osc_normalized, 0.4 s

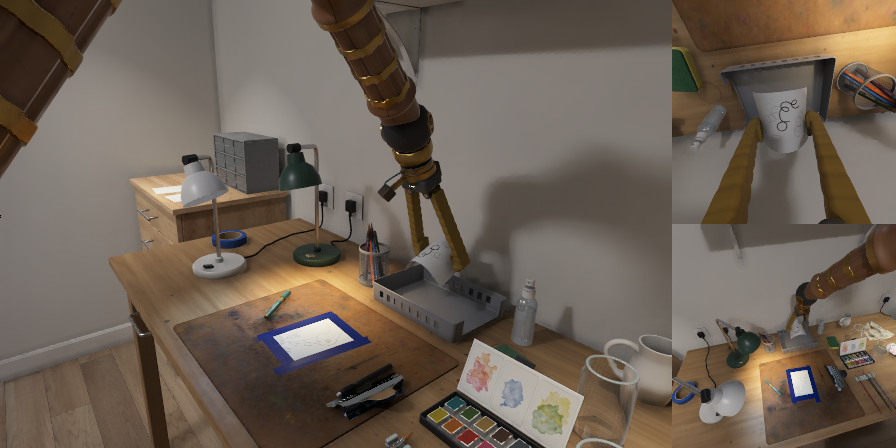R 998 280 888, 42 0 -91, -1 100 0, 88. Camera 263 -290 1254, 58 75 -31, 80 -61 1

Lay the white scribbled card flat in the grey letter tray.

[0.056, 0.010, -0.375, 0.001, 0.230, -0.006, -0.26]
